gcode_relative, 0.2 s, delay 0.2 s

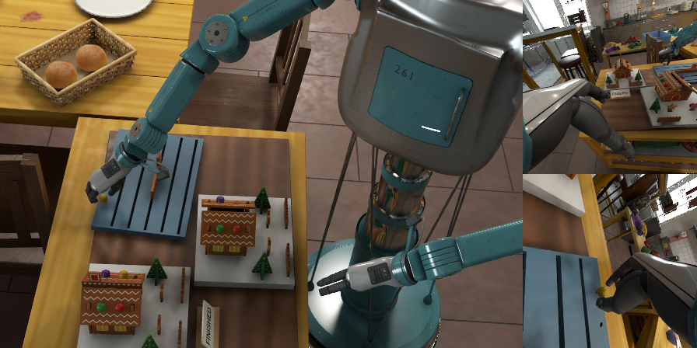R 468 -598 55, -14 -27 -95, 90 -43 -1, 17, tips 15 25 125, 15 69 125, 6 44 75. L 499 45 241, -30 -40 -87, -79 61 -1, 96, tips 15 12 123, 21 -106 124, 4 -106 125. Base. Camera 1497 279 1624, -61 -28 -74, -49 87 8

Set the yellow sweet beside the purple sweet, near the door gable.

T1 G91 G1 X0.0 Y-0.2 Z-0.3 A0.0 B0.0 C0.0 S15.2
T1 M100 (thumb) 0.1 1.4 0.0
T1 M100 (index) 0.0 -1.0 0.4
